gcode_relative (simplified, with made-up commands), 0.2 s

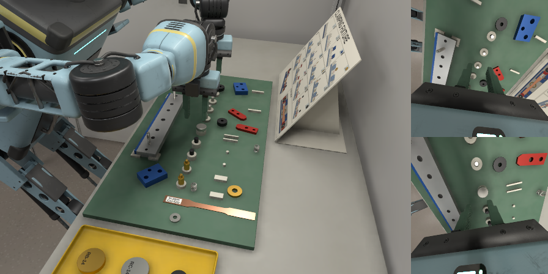R 466 -41 903, 0 -1 -100, 100 0 0, 35. L 471 121 933, 0 0 -100, 98 18 0, 32. Base. Camera 633 -755 1385, -15 78 -61, 98 21 3

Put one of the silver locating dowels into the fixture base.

T1 G91 G1 X5.5 Y40.2 Z-10.0 A0.0 B-0.2 C0.0 S24.9
T2 G91 G1 X6.6 Y24.3 Z-19.8 A0.0 B-0.2 C18.0 S23.4
